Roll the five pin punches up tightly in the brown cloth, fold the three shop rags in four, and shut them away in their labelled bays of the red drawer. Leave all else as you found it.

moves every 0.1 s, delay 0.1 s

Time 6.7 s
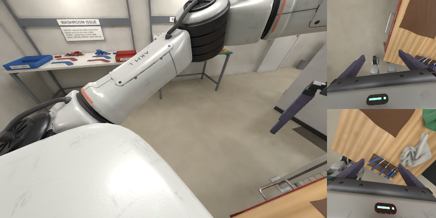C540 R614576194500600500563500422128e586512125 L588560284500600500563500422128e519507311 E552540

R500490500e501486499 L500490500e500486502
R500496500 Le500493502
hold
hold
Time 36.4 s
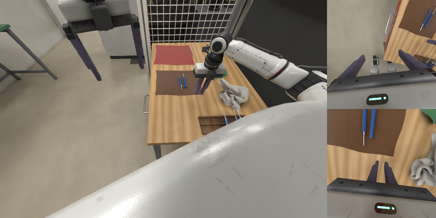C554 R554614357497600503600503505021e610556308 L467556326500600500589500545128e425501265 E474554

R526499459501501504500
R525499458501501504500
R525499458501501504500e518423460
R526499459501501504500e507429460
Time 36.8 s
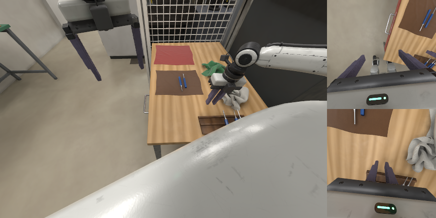C554 R565614339491599506600509504024e627532291 L467556326500600500589500545128e425501265 E474554

R526498459501501505500e501439457
R526499459501500505500
R526499459501500504500
R520501465501501503500
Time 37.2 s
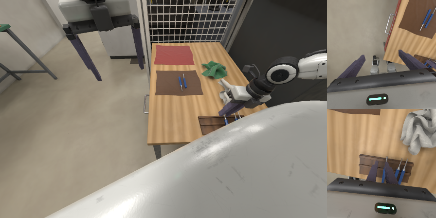C554 R577614321484598509599515504024e628504272 L467557326500600500589500545128e425501265 E474554

R509504475
R502507482
R501509484
R500506487
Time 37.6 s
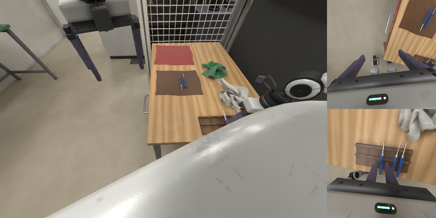C554 R581616310482598510598517503024e626496262 L467557326500600500589500545128e425501265 E474554

R500502494
hold
hold
hold
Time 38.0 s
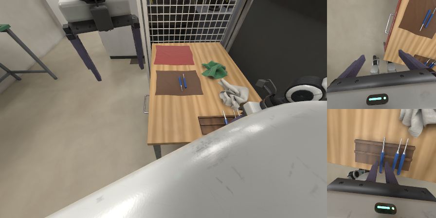C554 R581617307482598510598517503024e626495262 L467557326500600500589500545128e425501265 E474554

hold
R500505500
R499511501
R498513501
R498511501
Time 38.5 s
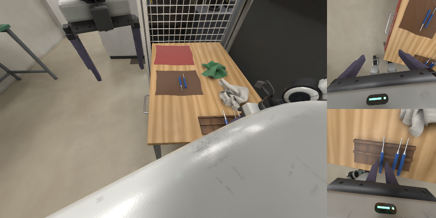C554 R581619308483598510598517503024e626497265 L467557326500600500589500545128e425501265 E474554

R499506501
hold
R500500500
hold
R500500500500500500492
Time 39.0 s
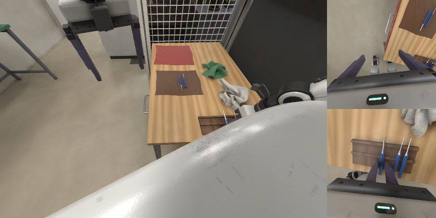C554 R580622308483598510598517503024e627499267 L467557326500600500589500545128e425501265 E474554

hold
hold
R500500500500500500492
R500500500500500500493
R500500500500500500494
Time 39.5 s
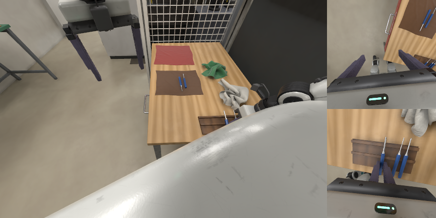C554 R580622308482598510598517503013e627499267 L467557326500600500589500545128e425501265 E474554

hold
R500500500500500500495
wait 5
R500494501
R501489502
R501486502
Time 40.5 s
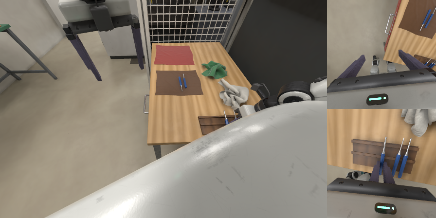C554 R580621308483598510598517503013e627498266 L467557326500600500589500545128e425501265 E474554

R500485504
R496483509
R491480514
R490479517
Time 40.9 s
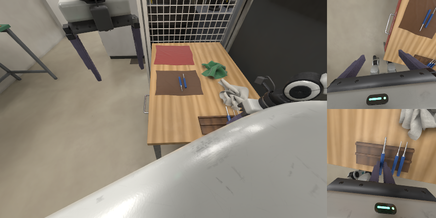C554 R580614310483598510598517503013e626495263 L467557326500600500589500545128e425501265 E474554

R490480516
R494488510
R498496503
hold
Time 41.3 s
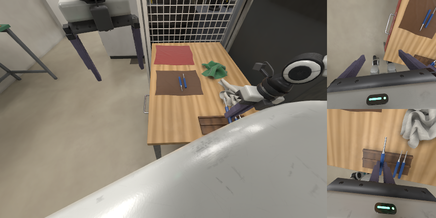C554 R576607316483598509598517503013e626496263 L467557326500600500589500545128e425501265 E474554

hold
R500500500
R500501502500499500500
R499501506500498499500e504508505
R499502510500498499500e505513509
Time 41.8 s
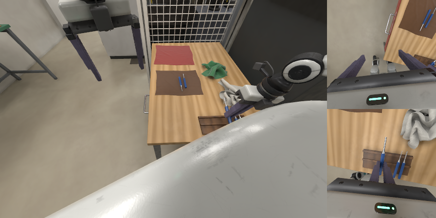C554 R576607317482598510598517504013e626496263 L467557326500600500589500545128e425501265 E474554

R499503514500497499500e506518512
R498504518499496499500e507522516
R497504522499496498500e507526520
R495504525500496498500e505530523
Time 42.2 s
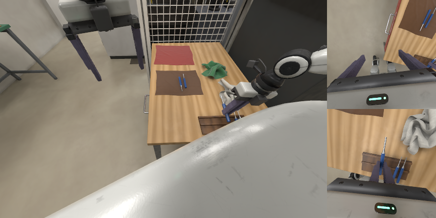C554 R575608323484598508598516508013e629504269 L467557326500600500589500545128e425501265 E474554

R494504528500496498500e502533526
R492503531499497497500e500536529
R490502532499497497500e497539530
R488501533500498497500
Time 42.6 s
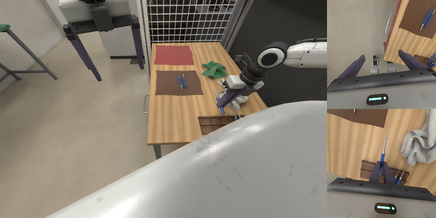C554 R572610335487599505598512514013e630519280 L467557326500600500589500545128e425501265 E474554

R487500533500499497500
R485500531499501497500
R483499530499501497500
R481498527500502497500
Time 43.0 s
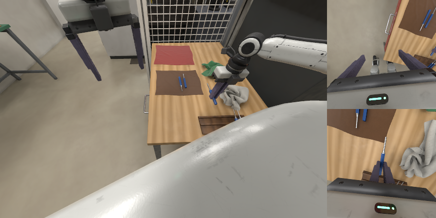C554 R566610349491600503599508515013e625537294 L467556326500600500589500545128e425501265 E474554

R480497524500503497500
R480497520500503497500
R480497516500503497500e473523521
R480497512499503498500e473523518
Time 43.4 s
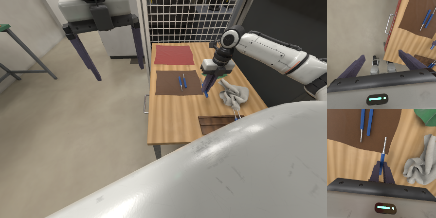C554 R558609360496600502599504511013e614550306 L467556326500600500589500545128e425501265 E474554

R481497508499503498500e475518515
R484497505500502498500e479515511
R487498503500501499500e483512508
R490499501500501499500e487508506
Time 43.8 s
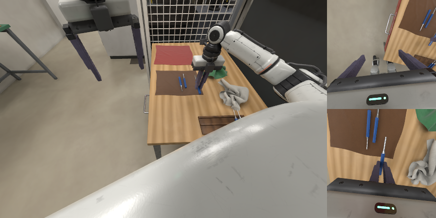C554 R550608364499600501600501507013e603559313 L467557326500600500589500545128e425501265 E474554

R494499501500501499500e492504504
R497499500e496502502
hold
hold
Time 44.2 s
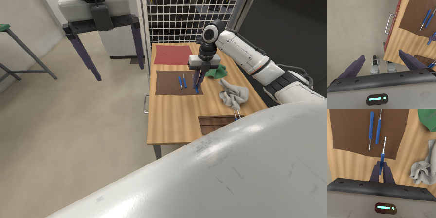C554 R547607364500600500600500506013e599561315 L467556326500600500589500545128e425501265 E474554

R492506516498500500500e486495511
R484511533496500500500e467495521
R480512540496500500500e457496523
R481512539497500500500
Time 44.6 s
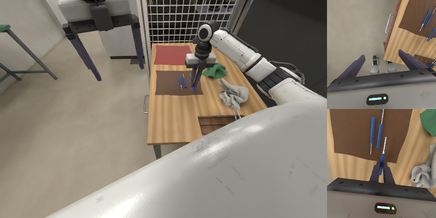C554 R543610371500600496600500506013e591560319 L467556326500600500589500545128e425501265 E474554

R483510536498500500500
R484509533498500500500
R488509526499500500500
R494509514
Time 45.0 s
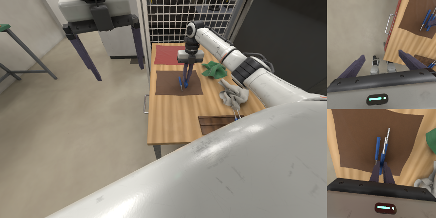C554 R535615386500599490600501506013e570556327 L467557326500600500589500545128e425501265 E474554

R499510506
R500510504
R500508503
R500504502
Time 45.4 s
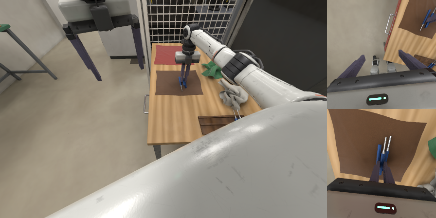C554 R534619391500599490600500506013e563555328 L467557326500600500589500545128e425501265 E474554

hold
hold
R500500500
R500501500
hold
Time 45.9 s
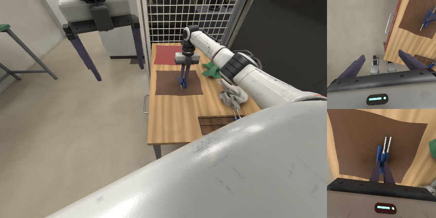C554 R534621391500600490600500506013e563555328 L467557326500600500589500545128e425501265 E474554

hold
hold
R499500500500500500510
R499500500500500500504
R500499500
